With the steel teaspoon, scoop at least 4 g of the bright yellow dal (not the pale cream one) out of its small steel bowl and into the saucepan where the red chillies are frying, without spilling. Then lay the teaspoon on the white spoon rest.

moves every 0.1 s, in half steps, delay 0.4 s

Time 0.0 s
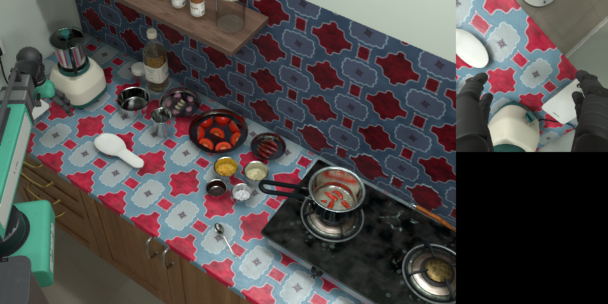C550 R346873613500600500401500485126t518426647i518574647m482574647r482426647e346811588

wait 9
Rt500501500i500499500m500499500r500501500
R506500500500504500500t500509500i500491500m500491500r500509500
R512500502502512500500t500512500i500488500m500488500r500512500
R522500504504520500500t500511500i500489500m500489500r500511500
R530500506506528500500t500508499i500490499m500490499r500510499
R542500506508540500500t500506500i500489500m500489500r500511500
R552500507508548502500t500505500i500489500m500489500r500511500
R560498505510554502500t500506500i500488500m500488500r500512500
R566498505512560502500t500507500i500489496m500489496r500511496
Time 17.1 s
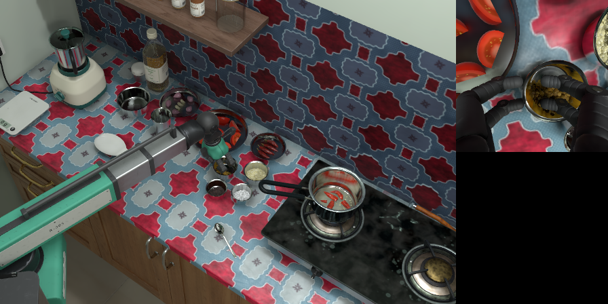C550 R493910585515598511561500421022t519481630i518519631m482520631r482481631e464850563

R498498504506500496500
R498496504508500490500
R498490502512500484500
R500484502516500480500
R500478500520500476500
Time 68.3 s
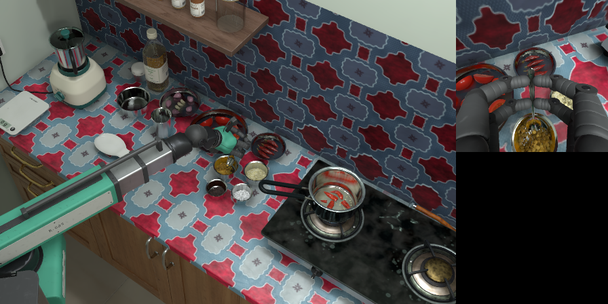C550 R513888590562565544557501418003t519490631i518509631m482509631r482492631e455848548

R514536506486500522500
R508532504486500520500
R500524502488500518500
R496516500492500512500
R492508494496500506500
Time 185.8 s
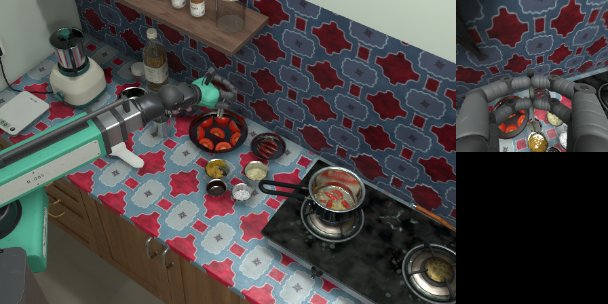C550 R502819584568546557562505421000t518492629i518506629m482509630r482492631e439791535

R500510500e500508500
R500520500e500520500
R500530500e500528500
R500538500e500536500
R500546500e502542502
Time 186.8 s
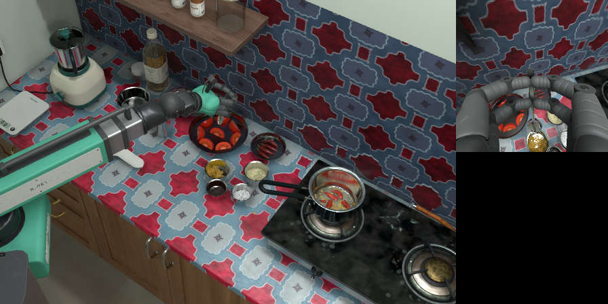C550 R502828584568546556562505421000t518492629i518506629m482509630r482492631e439800535

R500548500e500542500
R500546500e500542500
R500548500e500542500
R500552500e502542502
R500550500e502542502
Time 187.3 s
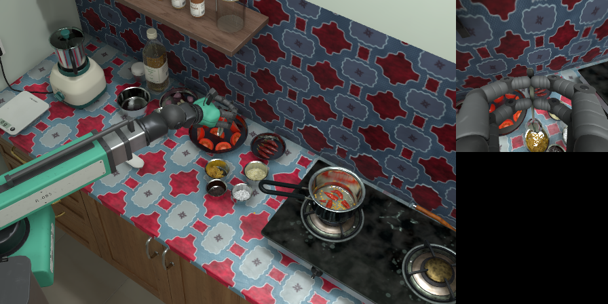C550 R502842584568548556562505421000t518492629i518506629m482509630r482492631e440812535

R500548500e500542500
R500548500e500542500
R500550500e500542500
R500548500e500542500
R500548500e500542500
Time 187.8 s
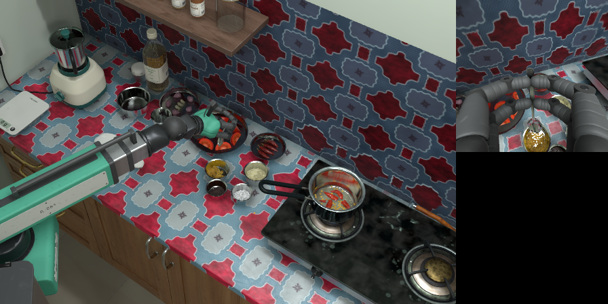C550 R502854584568548556562505421000t518492629i518506629m482509630r482492631e440825535

R500550500e500542500
R500550500e500542500
R500544500e500542500
R500534500e496542498
R500524500e498530498
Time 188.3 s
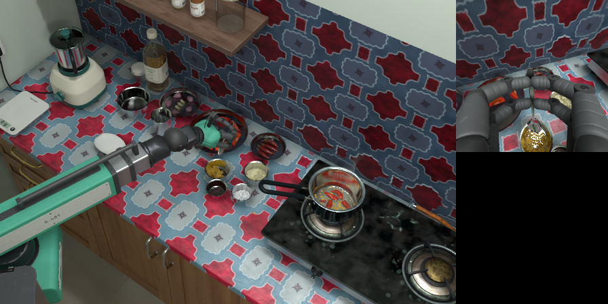C550 R502867584568548556562505421000t518492629i518506629m482509630r482492631e440837535

R500512500e500512500
hold
hold
R506520504494500508500
R514540510486502518500
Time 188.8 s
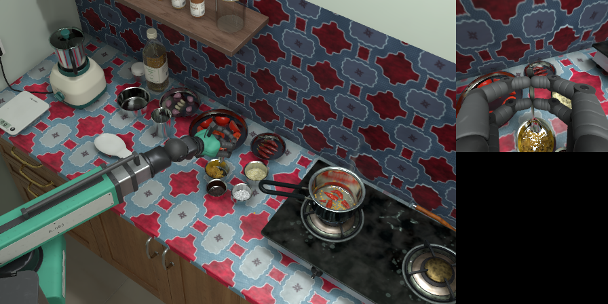C550 R502877584568546557562505421000t518492629i518506629m482509630r482492631e439849535

R518550516480502522500
R518556516478500526500
R518554514478500528500
R514548512480500526500
R510540510482500522500
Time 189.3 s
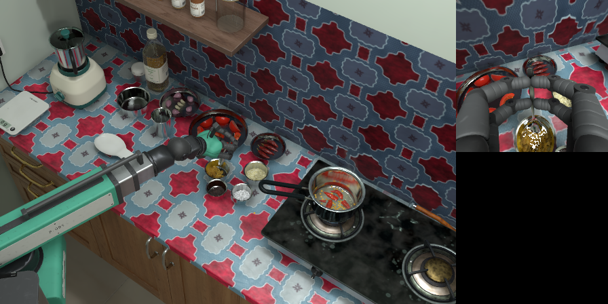C550 R503882585565553554561505421000t518492629i518506629m482509630r482492631e443849538

R506532506484500518500
R500524502488500514500
R496518498490500512500
R494510494
R490502490
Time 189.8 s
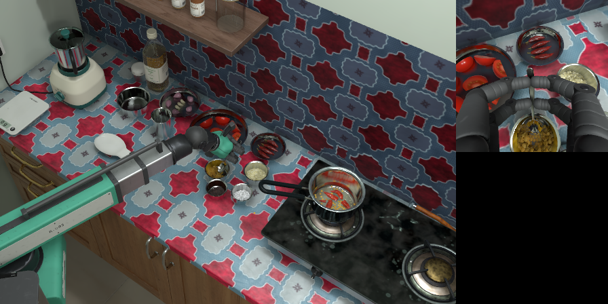C550 R507896588550576541560504420000t518492629i518506629m482509630r482492631e456849548

R488500488
R488500490
hold
hold
hold
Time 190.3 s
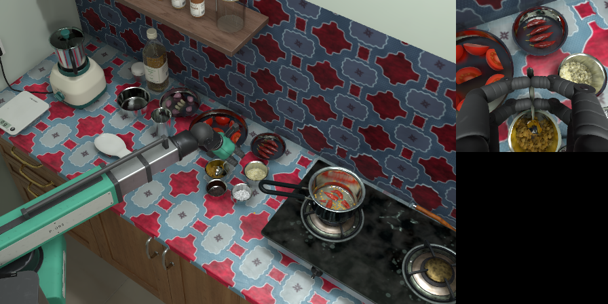C550 R506900587544583535559503420000t518491629i518506629m482509630r482492631e459849551

R500500500
hold
R496500498
R492498494
R490498492500498500500
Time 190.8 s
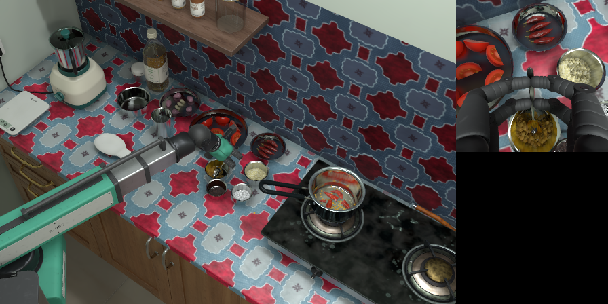C550 R504900586543583535559503420000t518491629i518506629m482509630r482492631e457849550

R492500492500498500500
R498500498
R504500504
R510500508
R510500508
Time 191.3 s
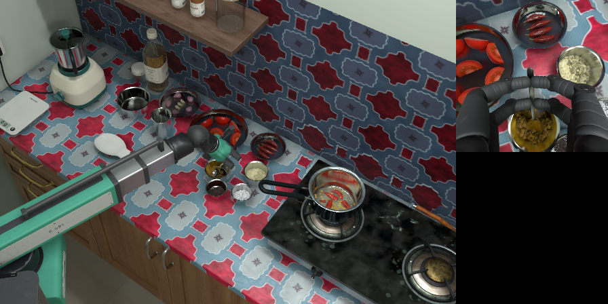C550 R503900585543583536560503420000t518491629i518506629m482509630r482492631e456849548

R502500502
R494498496
R490498492
R490500492
R494500494
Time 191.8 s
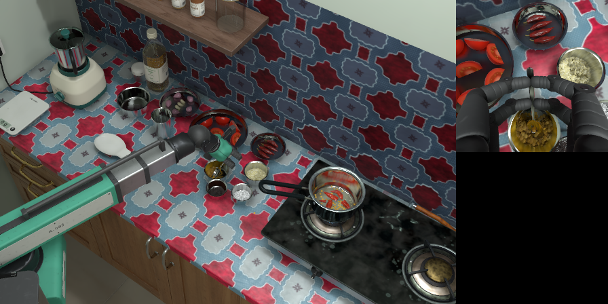C550 R504900585543583536560503420000t518491629i518506629m482509630r482492631e457849549

R496502496
R498502498498500502500
R500502500
R504502504
R506502506
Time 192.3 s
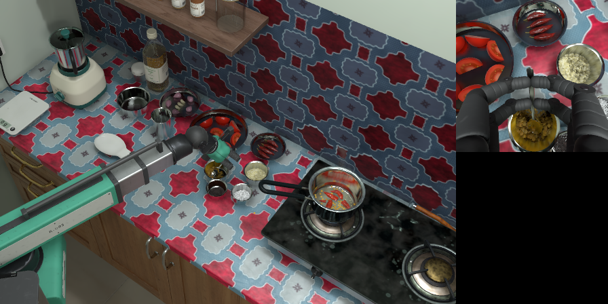C550 R502900584543583536560503420000t518491629i518506629m482509630r482492631e455849548

hold
hold
hold
hold
hold
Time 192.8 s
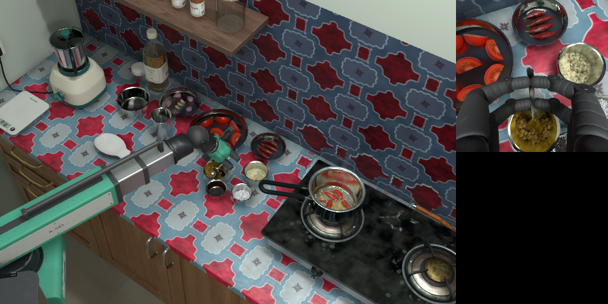C550 R502900584542584535560503420000t518491629i518506629m482509630r482492631e456849548

hold
hold
hold
hold
hold
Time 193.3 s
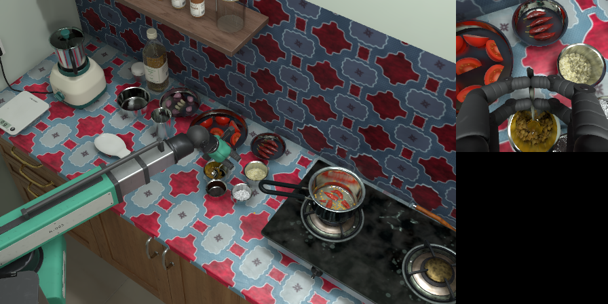C550 R502900584542584535560503420000t518491629i518506629m482509630r482492631e456849548

hold
hold
hold
R500498500
R500492500e500492500
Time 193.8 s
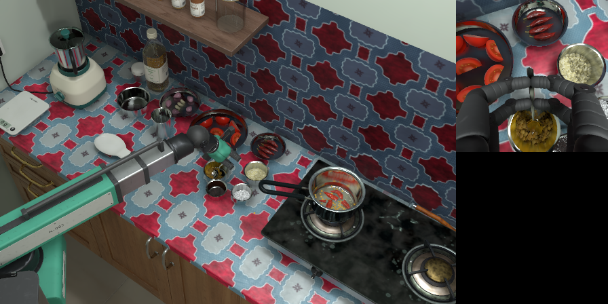C550 R502900584542584535560503420000t518491629i518506629m482509630r482492631e456849548

R500482500e500482500
R500472500e500472500
R500462500e500464500
R500454500e498458498
R500448500e496456496
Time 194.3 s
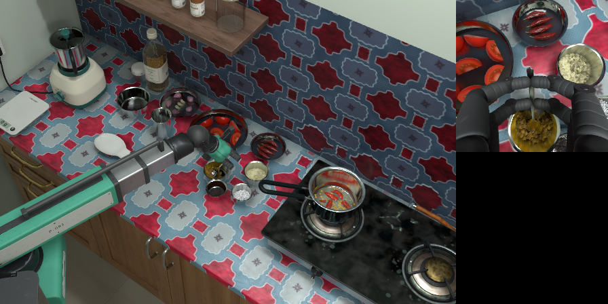C550 R502900584542584535560503420000t518492629i518506629m482509630r482492631e456848548

R500444500e494458496
R500444500e496458496
R500448500e500458500
R500452500e502458500
R500448500e500458500
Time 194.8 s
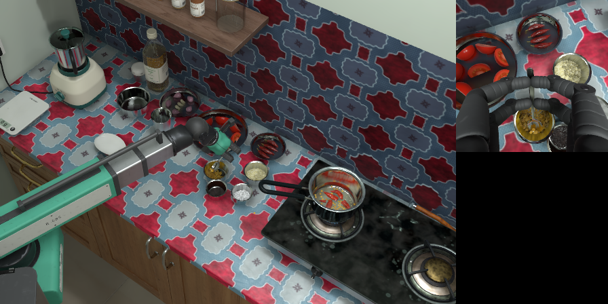C550 R502889584543583535560503420000t518492629i518506629m482509630r482492631e456838548

R500448500e498458500
R500448500e500458500
R500450502e500458500
R500450500e500458500
R500448500e500458498
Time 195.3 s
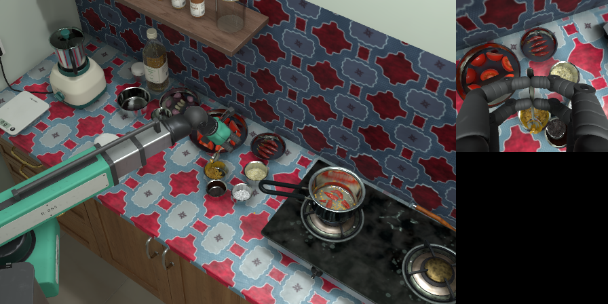C550 R502876584544582536560503420000t518492629i518506629m482509630r482492631e455825548

R500450500e500458500
R500450500e500458500
R500450500e500458500
R500448500e500458498
R500450500e500458500
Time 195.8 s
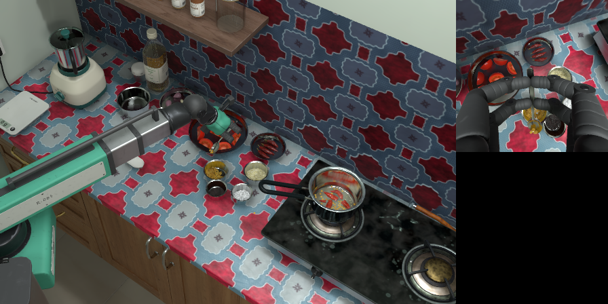C550 R502864584544582536560503420000t518492629i518506629m482509630r482492631e455813548

R500450500e500458500
R500452500e502458500
R500460500e504458504
R500472500e506468504
R500484500e502484502
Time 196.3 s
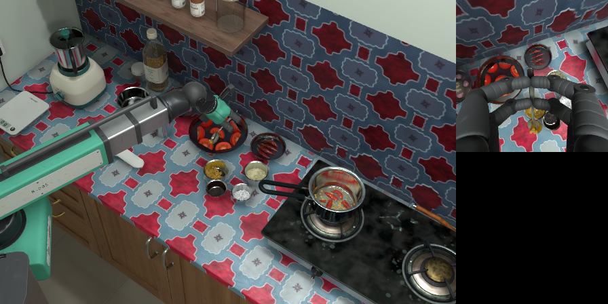C550 R502851584544583536560503420000t518492629i518506629m482509630r482492631e455800548

R500496500
hold
hold
R500500500
hold
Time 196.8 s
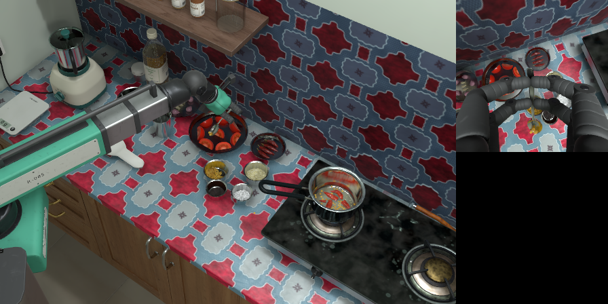C550 R502842584542584535560503420000t518492629i518506629m482509630r482492631e456791548

hold
R502504498498500502500
R506508498496502506500
R512514498492502510500
R520516494490502512500
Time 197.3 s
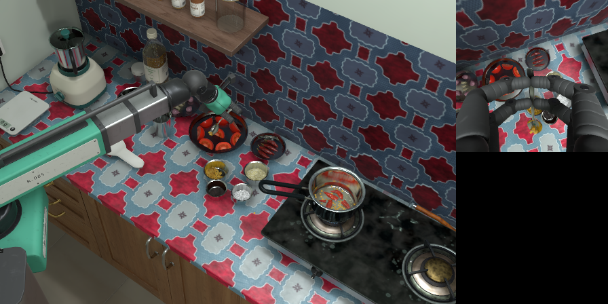C550 R502842584542584535560503420000t518492629i518506629m482509630r482492631e456791549

R532518490488504516500
R546520488486504518500
R560518483486506518500
R570514477488508516500
R582510473490508514500
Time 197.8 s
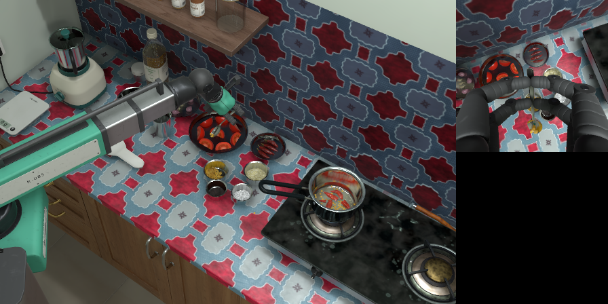C550 R505845583537588530559503419000t518492629i518506629m482509630r482492631e462791551

R590508471492510512500
R596506467492510508500
R600504465494510506500
R602504463496512506500
R602502463498512504500
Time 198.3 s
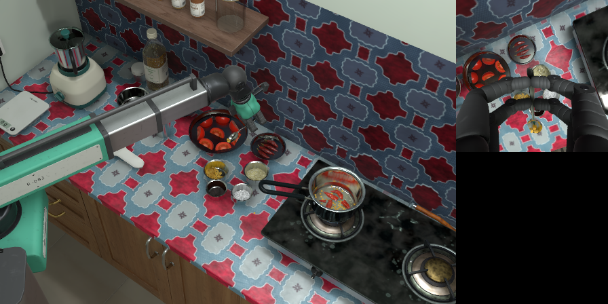C550 R522850578524596517553502415000t518492629i518506629m482509630r482492631e486791554

R604502461498512502500
R604500459498514500500
R604500459500514500500
R604500455500512500500
R604500451500512498500
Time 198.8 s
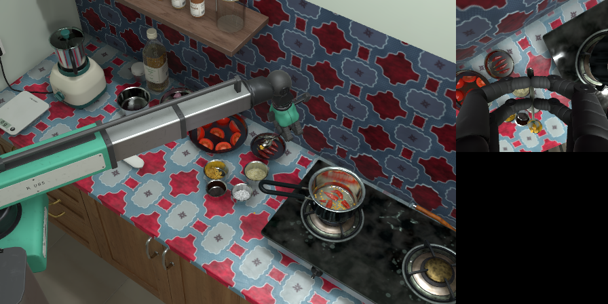C550 R550851568519598511544502410000t518492629i518506629m482509630r482492631e516791550

R602500449500514498500
R597500447500514498500
R591498443500512496500
R579496437502512492500
R563492435504510486500
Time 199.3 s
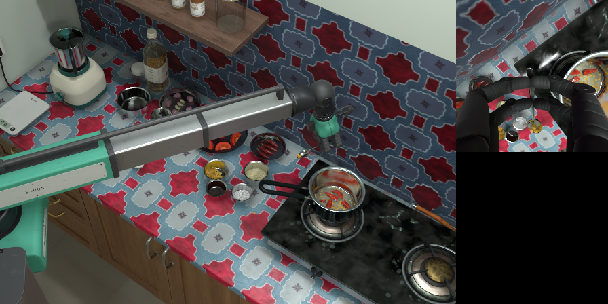C550 R579851555519598508532502405000t518492629i518506629m482509630r482492631e544791542

R545486436506508478500
R529480442506508472500
R510472452508506464500
R496462462508504458500
R482450472510502456500
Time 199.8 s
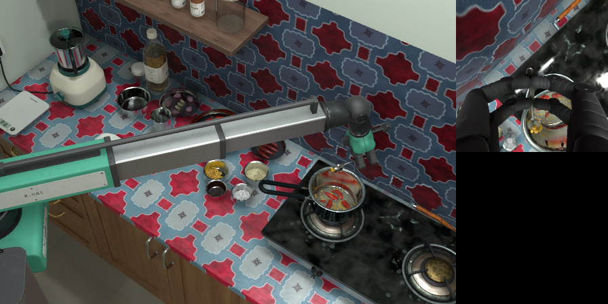C550 R603850539526596507521502402000t518492629i518506629m482509630r482492631e563791528

R474442482510502454500
R468436488510500454500
R464432492510500456500
R462434492508500460500
R464440494506500466500
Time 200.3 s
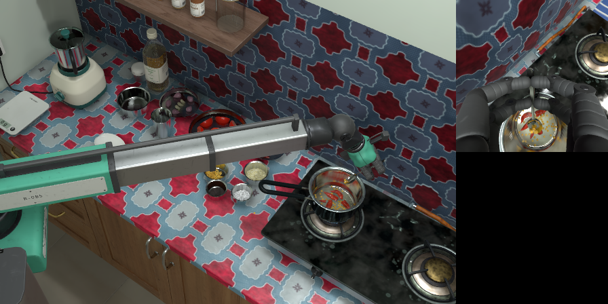C550 R607841527558581513517503401000t518492629i518506629m482509630r482492631e547791513

R470450494506500472500
R476460496504500480500
R484474496502500486500
R490484498502500492500
hold
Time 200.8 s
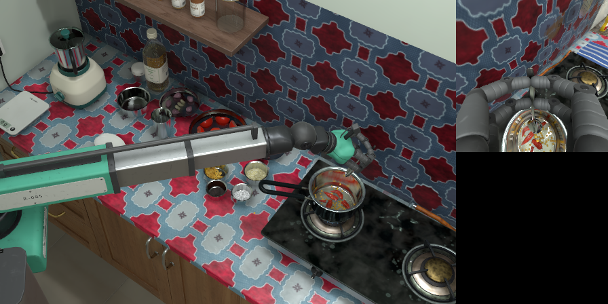C550 R598823524584551518518504402000t518492629i518506629m482509630r482492631e521791508

hold
R500498500500500500500
hold
R500500500
hold
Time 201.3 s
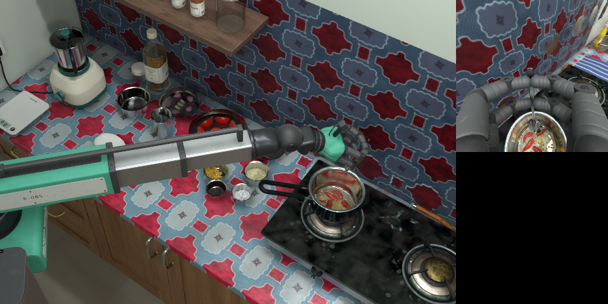C550 R594816523590540519519505402000t518492629i518506629m482509630r482492631e514791506

hold
hold
hold
hold
hold
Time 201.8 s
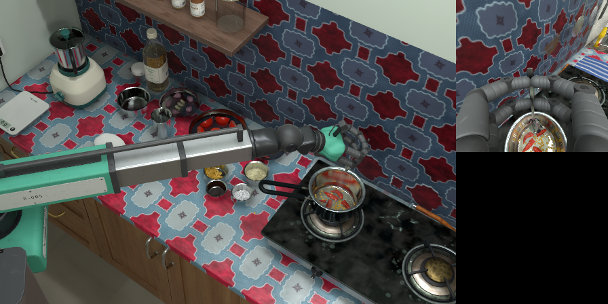C550 R594816523590540519519505402000t518492629i518506629m482509630r482492631e514791506

R492502512500500502500
R480508526500500504500
R462514544500500508500
R447520561500500512500
R433524575500500514500
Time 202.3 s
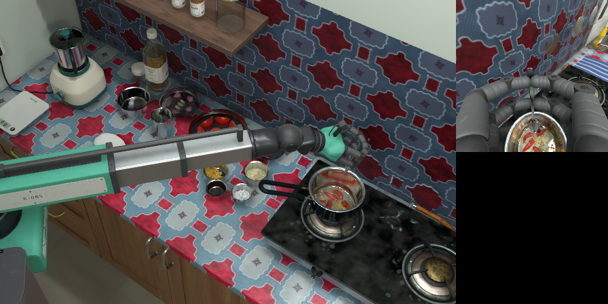C550 R594816523590540519519505402000t518492629i518506629m482509630r482492631e514791506

R421526581498502516500
R415526579498504516500
R413522573496506514500
R413520567496508512500
R411516561496510510500
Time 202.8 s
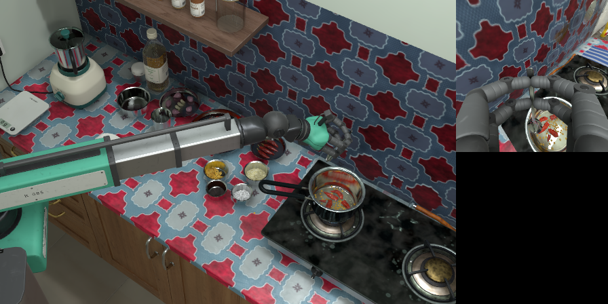C550 R582820537586547519518506402000t518492629i518506629m482509630r482492631e505791518

R409514553496512506500
R408510549496512504500
R408504543496514504500
R408500537498516500500
R408494533498516496500
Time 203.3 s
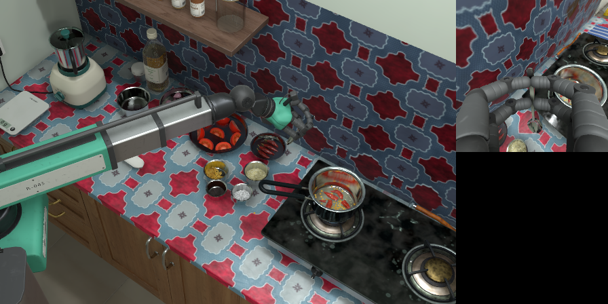C550 R557826557581558512511505401000t518492629i518506629m482509630r482492631e484791538

R408490529498516494500
R408484525498518492500
R410480521500518490500
R420476515502516488500
R432476511502514486500
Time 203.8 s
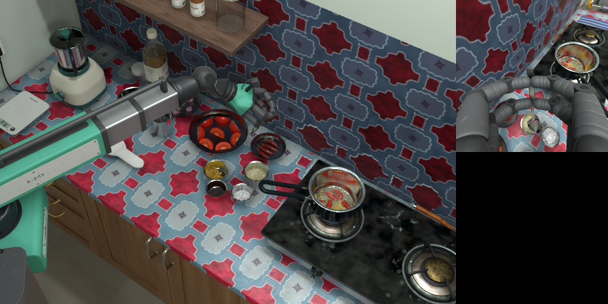C550 R530827568581558498496502400000t518492629i518506629m482509630r482492631e460791554

R452482506502510490500
R470490504502506492500
R488496502
R498498500
hold
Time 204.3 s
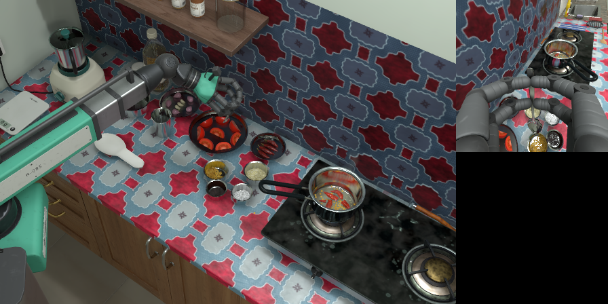C550 R507821572586549485481504402000t518492629i518506629m482509630r482492631e437791563

hold
R500500500
R500504500
R500514500e500512502
R500526500e500526502
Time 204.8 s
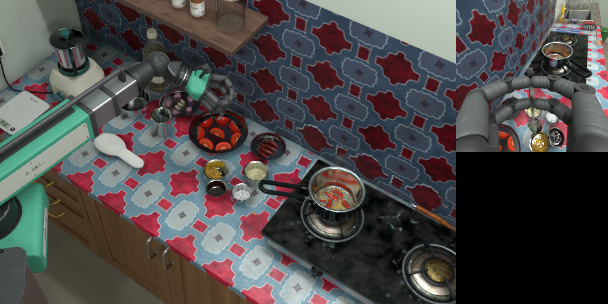C550 R503819573587546483478506403000t518492629i518506629m482509630r482492631e432791564

R500534500e500536502
R500542500e502538502
R500550500e502542502
R500554500e504544502
R500552500e502542502
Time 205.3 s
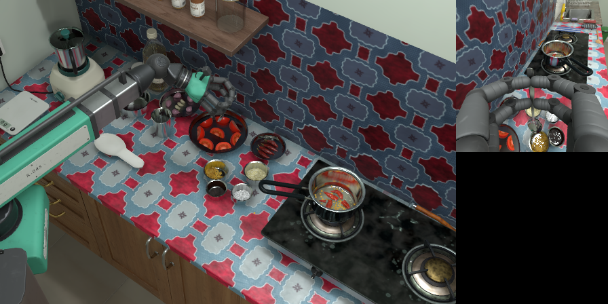C550 R503822573587546483478506402000t518492629i518506629m482509630r482492631e433794564

R500552500e502542502
R500548500e502542502
R500550500e502542502
R500550500e502542502
R500548500e502542502
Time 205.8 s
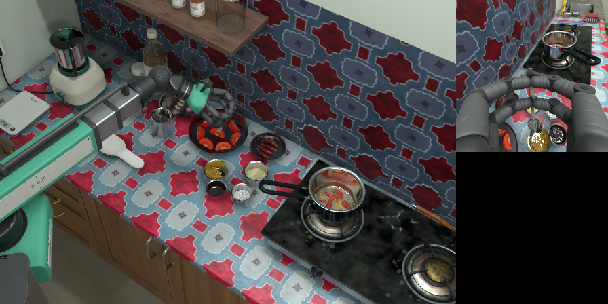C550 R503835573586547484478505402000t518492629i518506629m482509630r482492631e433806564

R500548500e500542502
R500548500e500542502
R500548500e500542502
R500550500e500542500
R500550500e502542500
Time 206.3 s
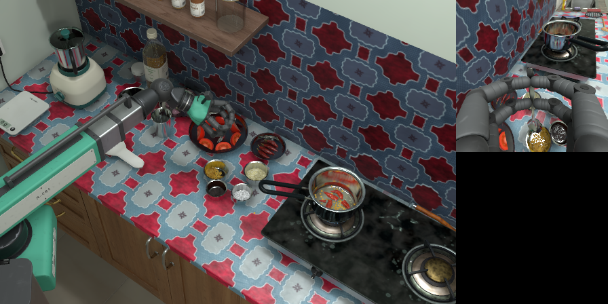C550 R503848573586548484478505403000t518492629i518506629m482509630r482492631e433818564

R500550500e502542500
R500548500e500542502
R500546500e500542502
R500548500e500542502
R500548500e500542500
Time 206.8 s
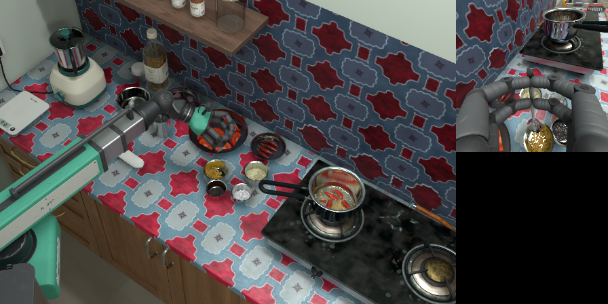C550 R503860573586548484478505403000t518492629i518506629m482509630r482492631e433831564

R500542500e498542502
R500530500e496538502
R500518500e498522502
R500508500
hold
